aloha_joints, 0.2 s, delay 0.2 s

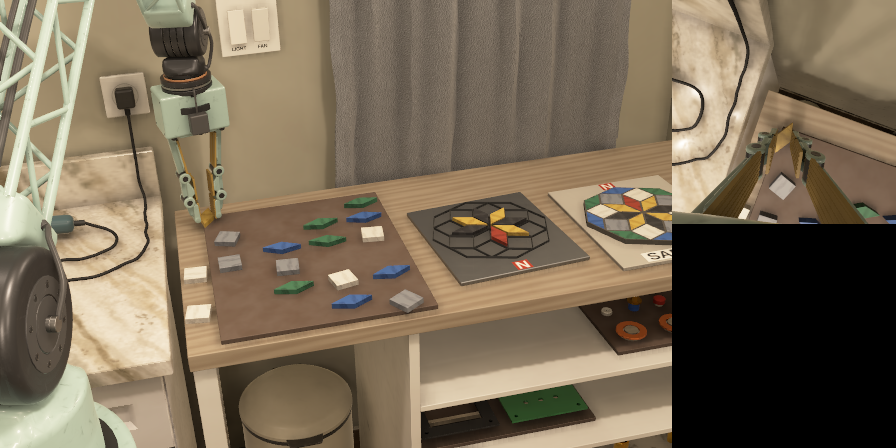R joints -52 51 94 0 36 -27, 549 662 39, 0 0 -100, 98 -18 0, 26. Torso joints 151. Camera -43 -733 792, 47 74 -48, 83 -56 -6
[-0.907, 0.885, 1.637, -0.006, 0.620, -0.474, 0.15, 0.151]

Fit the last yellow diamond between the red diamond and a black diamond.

[-0.905, 0.869, 1.638, -0.006, 0.635, -0.476, 0.12, 0.151]
